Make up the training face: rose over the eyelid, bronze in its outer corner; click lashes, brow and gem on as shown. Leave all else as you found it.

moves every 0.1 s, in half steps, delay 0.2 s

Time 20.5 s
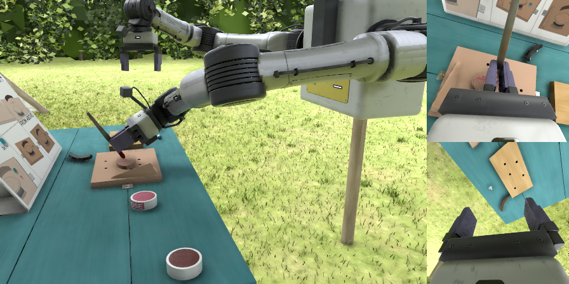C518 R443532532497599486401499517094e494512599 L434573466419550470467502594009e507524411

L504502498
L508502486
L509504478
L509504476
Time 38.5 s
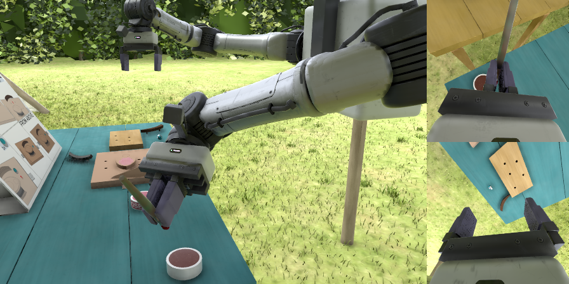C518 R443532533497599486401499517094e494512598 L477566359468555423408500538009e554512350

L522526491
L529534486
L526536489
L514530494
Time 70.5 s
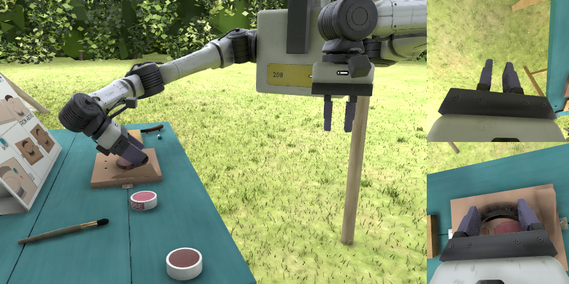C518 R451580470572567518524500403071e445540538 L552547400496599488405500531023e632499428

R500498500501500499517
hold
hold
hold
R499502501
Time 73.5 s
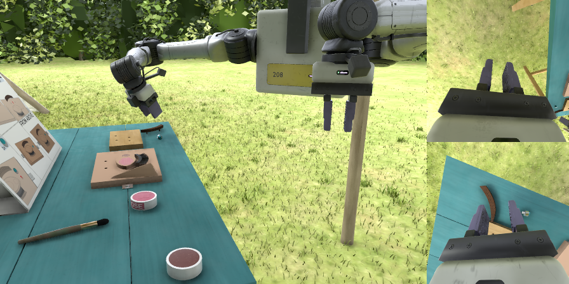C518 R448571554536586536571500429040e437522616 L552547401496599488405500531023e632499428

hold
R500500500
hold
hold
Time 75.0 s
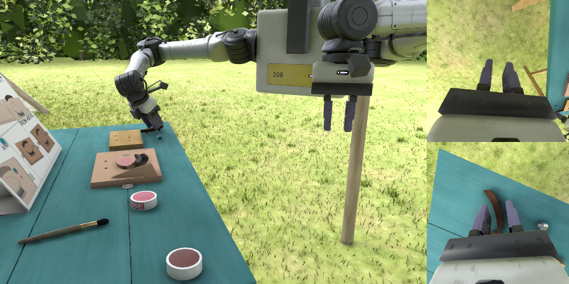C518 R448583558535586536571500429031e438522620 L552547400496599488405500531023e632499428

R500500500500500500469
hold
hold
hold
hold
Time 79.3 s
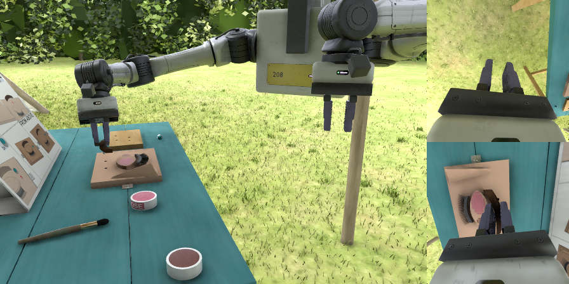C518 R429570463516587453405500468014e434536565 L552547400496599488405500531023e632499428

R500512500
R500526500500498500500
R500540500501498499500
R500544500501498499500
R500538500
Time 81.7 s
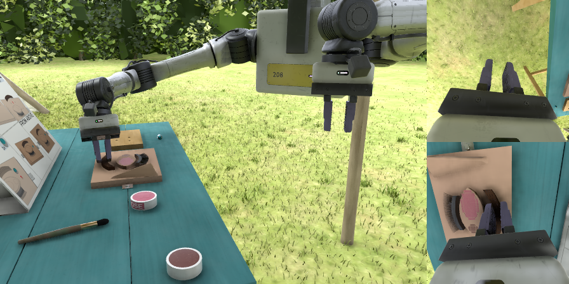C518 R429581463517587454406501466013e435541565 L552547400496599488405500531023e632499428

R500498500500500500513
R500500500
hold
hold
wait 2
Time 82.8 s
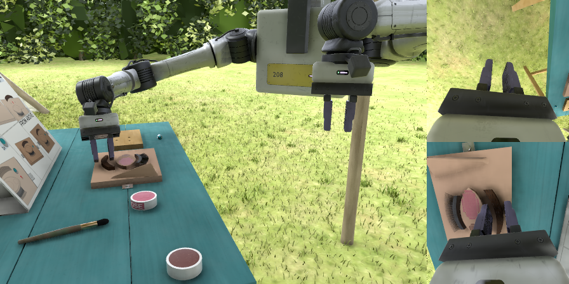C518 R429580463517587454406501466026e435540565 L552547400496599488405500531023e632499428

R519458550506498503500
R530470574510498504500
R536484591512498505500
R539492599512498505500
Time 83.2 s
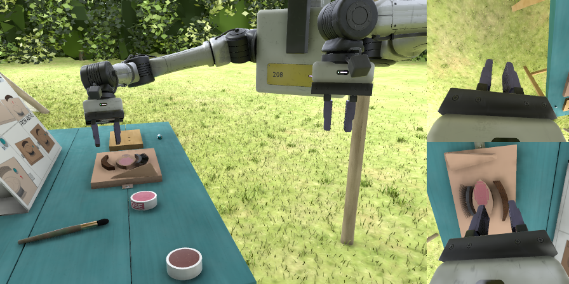C518 R432571470517588456406501466039e433536570 L552547400496599488405500531023e632499428

R541498600513498504500
R541500600513498504500
R539502602513498504500
R541504603513498504500
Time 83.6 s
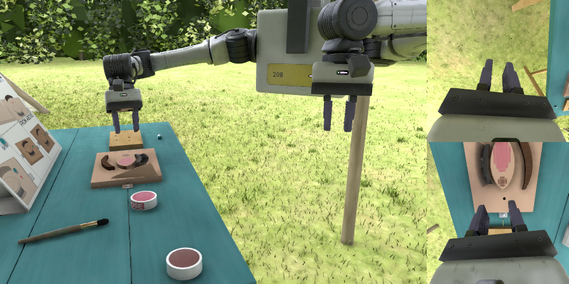C518 R440569491513592464406500465039e432532587 L552547400496599488405500531023e632499428

R541508603514498505500
R541512600514498505500
R539514596513498504500
R534516589511498502500
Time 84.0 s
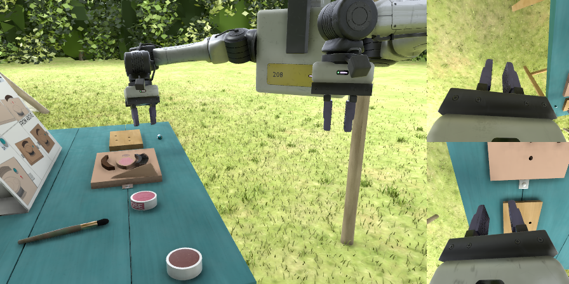C518 R449570512510596473407499464039e433527604 L552547400496599488405500531023e632499428

R525512567510500501500
R516508542507500501500
R508504518
hold
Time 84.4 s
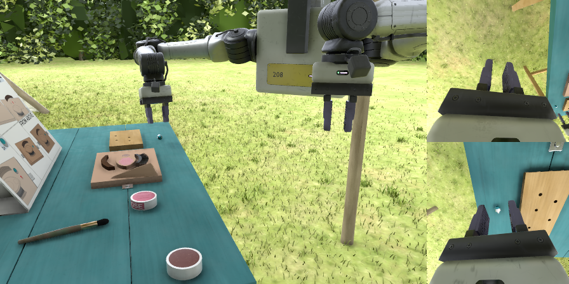C518 R455573527508597479407500463039e437522617 L552547401496599488405500531023e632499428

hold
hold
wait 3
R500504500506500503488
R500510500514498505500
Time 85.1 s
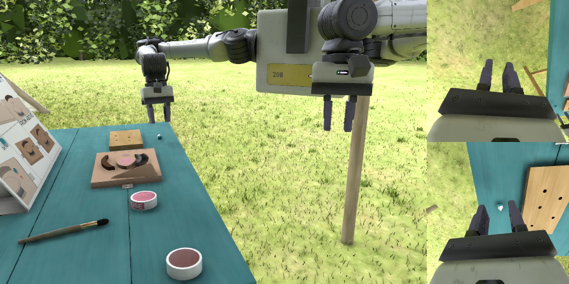C518 R456573530508598481407500463039e438521619 L552547400496599488405500531023e632499428

R501520499524498509500
R501526499533498514500e481528438
R501530499535498516500
R500530497533498514500
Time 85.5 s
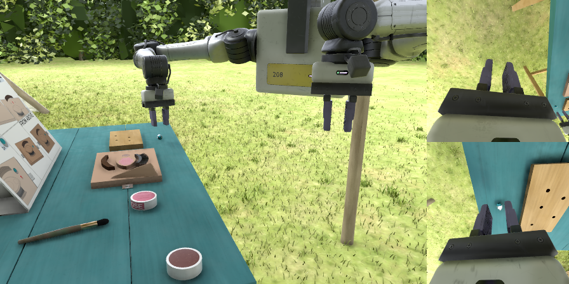C518 R456576530503600494407501462027e436524614 L552547401496599488405500531023e632499428

R500538500526500510500
R501540501516500506500
R500534503
R500524500
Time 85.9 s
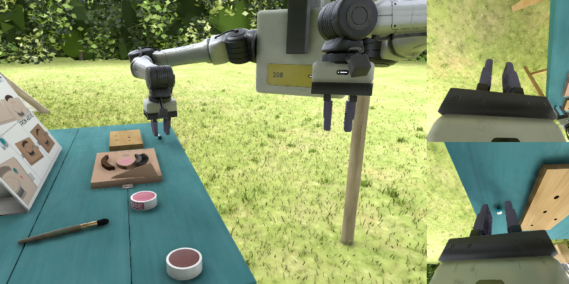C518 R456584529494599515408500462027e433530601 L552547400496599488405500531023e632499428

R500512500
hold
hold
R500500500500500500472
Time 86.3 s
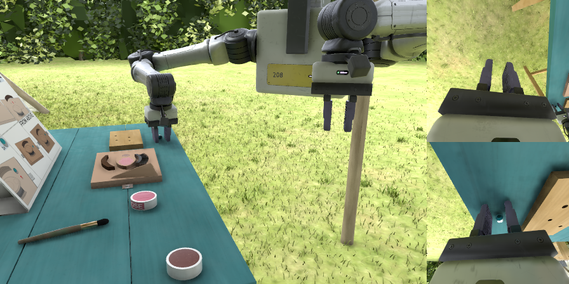C518 R456588530494598516408501461027e433533599 L552547400496599488405500531023e632499428

hold
hold
hold
hold
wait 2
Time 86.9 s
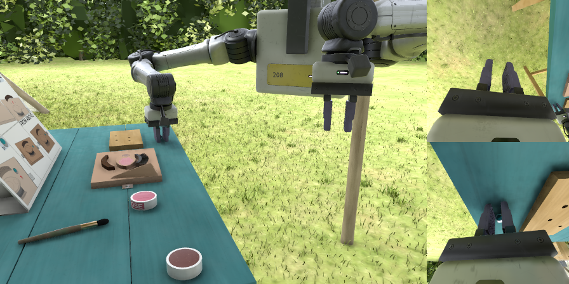C518 R456588530494598516408500461015e433533599 L552547400496599488405500531023e632499428

hold
R500492500
R500480500
R500458500
R499442499499500501500
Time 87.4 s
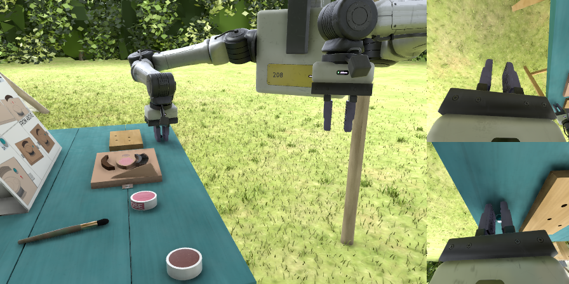C518 R456587530494598516408500461014e433532599 L552547400496599488405500531023e632499428

R494436489492502500500
R491444478484504499500
R486462465476506497500
R483478454469510498500
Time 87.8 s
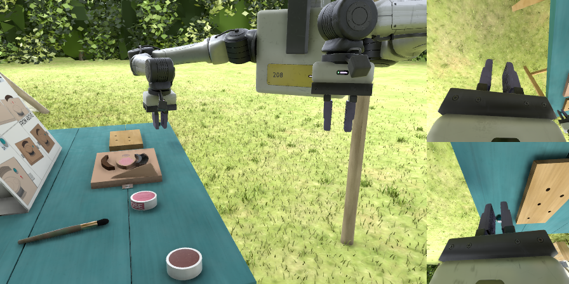C518 R455575528494599512407499462014e433529600 L552547400496599488405500531023e632499428

R481486450465512497500
R481488447462510497500
R480490448460510496500
R480492448462510494500
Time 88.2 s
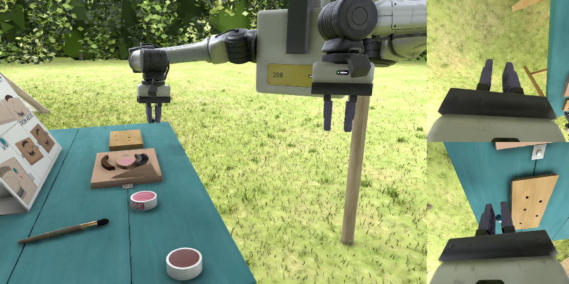C518 R452570518495599490405493470014e433527602 L552547400496599488405500531023e632499428

R480494448463510493500
R480494446463510493500
R478494447463510493500
R480496448461510492500e502498507
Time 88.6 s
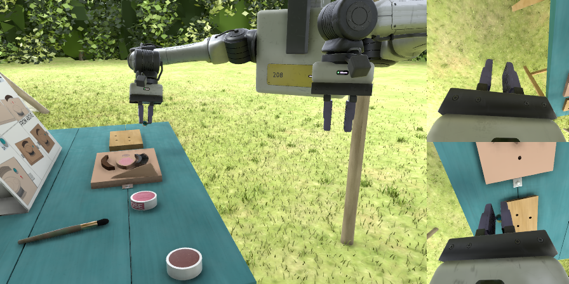C518 R447568507498593464403490480014e434527604 L552547400496599488405500531023e632499428

R480498448461510492500
R481498447463508490500
R480502446463506490500
R480502446461506489500
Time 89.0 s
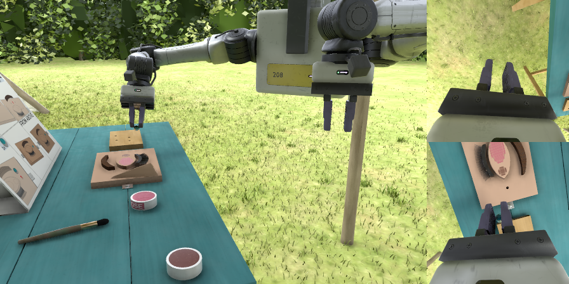C518 R443567496499580440401491489014e434528605 L552547401496599488405500531023e632499428

R480504451464506489500
R481504455467506489500
R487504467474504492500
R492504479484504496500
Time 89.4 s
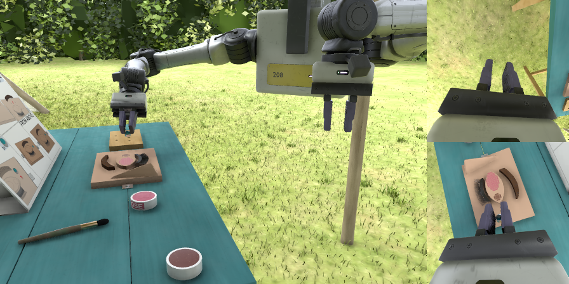C518 R439568487502564423400496495014e434532604 L552547400496599488405500531023e632499428

R495502490493502496500
hold
R500500500500500500500
hold
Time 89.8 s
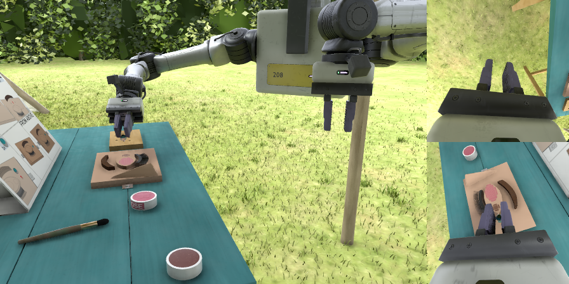C518 R437568481502553415400501498014e434535602 L552547400496599488405500531023e632499428

R501500499
hold
hold
hold
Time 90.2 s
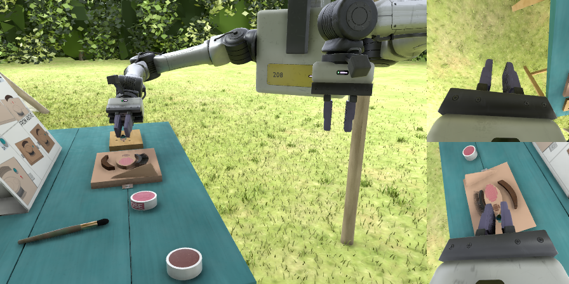C518 R437568481502553415400500498014e434535602 L552547400496599488405500531023e632499428

R500512497500500500509
R500524494
R501536493
R500542494
R500536500
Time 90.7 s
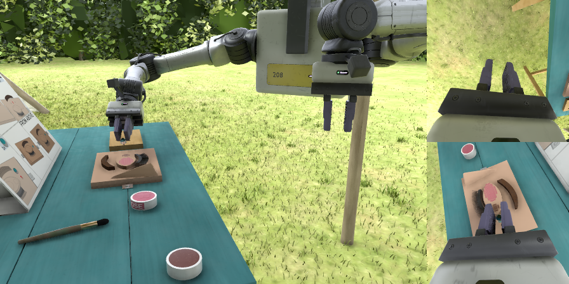C518 R437571480502553415400500498015e434536601 L552547400496599488405500531023e632499428

R502524504
R499514507
R499508507
R500508508
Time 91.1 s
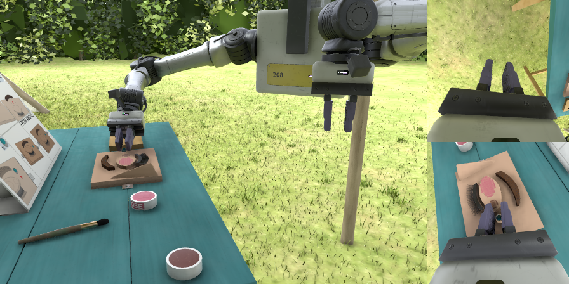C518 R437578480502553415400500498015e435539600 L552547400496599488405500531023e632499428

R500506508
R500506506500500500509
hold
hold
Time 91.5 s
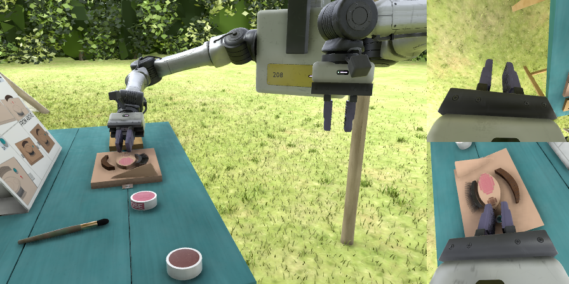C518 R437579481502553415400500498015e435539601 L552547400496599488405500531023e632499428

hold
hold
hold
R501502501500500500490
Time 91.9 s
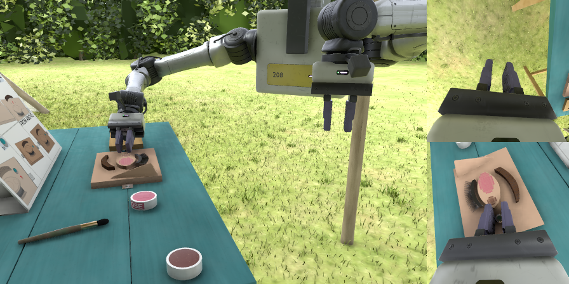C518 R437579482502553415400500498016e435539601 L552547400496599488405500531023e632499428

hold
hold
hold
R500506500
R500510500
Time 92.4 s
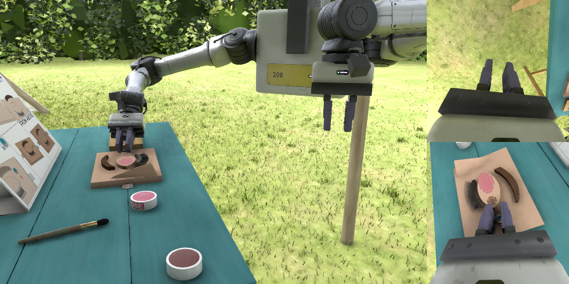C518 R437579482502552415400500498015e435539601 L552547400496599488405500531023e632499428

R501514499
R501518499503500500500
hold
hold
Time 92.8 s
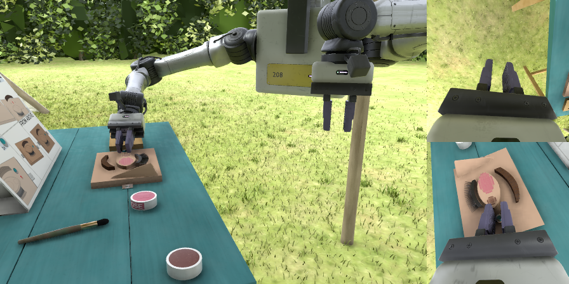C518 R437580482502552415400500498015e435539601 L551547400496599488405500531023e632499428

R500506500
R500498500
R500496500
hold
hold
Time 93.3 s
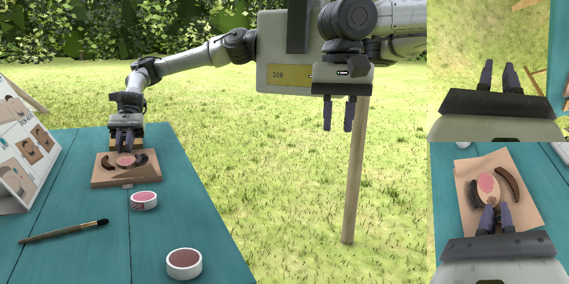C518 R437580482502553415400500498015e435539601 L552547400496599488405500531023e632499428

hold
R500498500500500500512
hold
R500500500
hold
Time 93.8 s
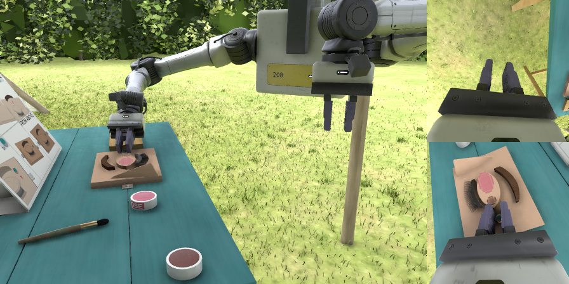C518 R437580482502553415400500498015e435539601 L552547400496599488405500531023e632499428

hold
hold
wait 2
R500492500
R500478500500500500533
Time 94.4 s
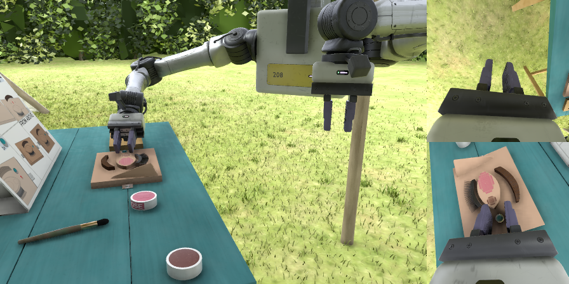C518 R437580482502553415400500498027e435539601 L552547400496599488405500531023e632499428

R500454503
R503432506
R509416511e495460517
R516412518
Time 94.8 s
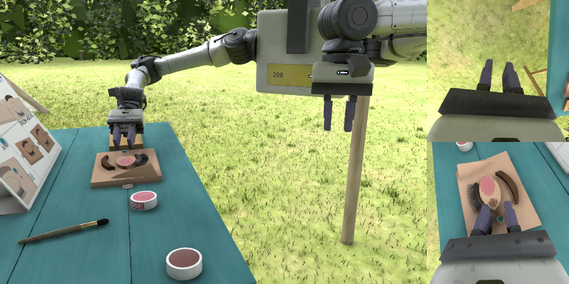C518 R437575482502553415400500498027e435538602 L552547400496599488405500531023e632499428

R525412526
R534416534
R541430544
R543446548
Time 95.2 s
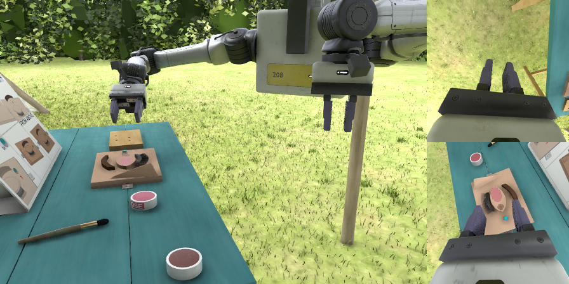C518 R440557485502553415400500498057e434530606 L552547400496599488405500531023e632499428

R534468540
R524486527
R512494511
R504498501
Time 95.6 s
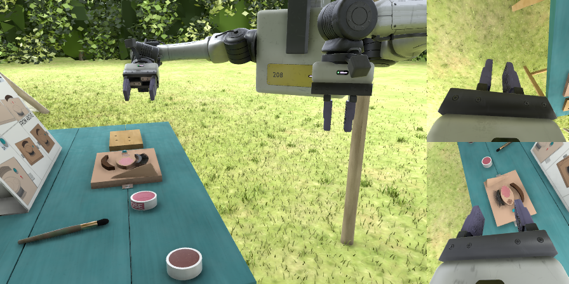C518 R448545495502553415400500498060e436523615 L552547401496599488405500531023e632499428

hold
hold
hold
hold
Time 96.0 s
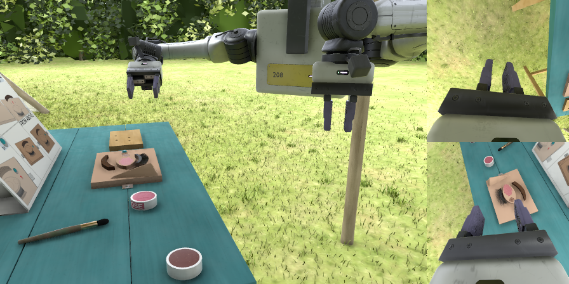C518 R450544496502553415400500498060e437522616 L552547400496599488405500531023e632499428

hold
hold
hold
hold
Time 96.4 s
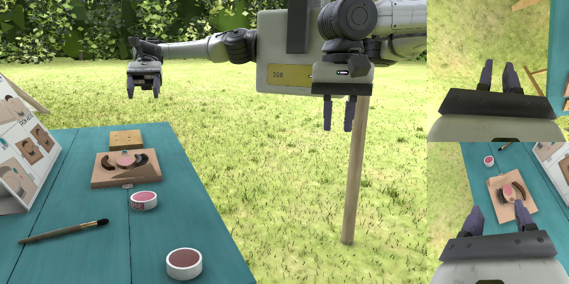C518 R450544496502553415400500498060e437522616 L552547400496599488405500531023e632499428

hold
hold
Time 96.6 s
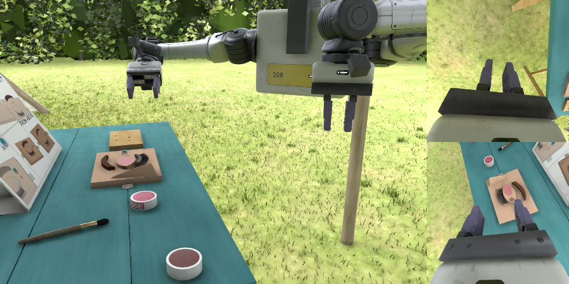C518 R450544496502553415400500498060e437522616 L552547400496599488405500531023e632499428

hold
hold
hold
hold
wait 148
done
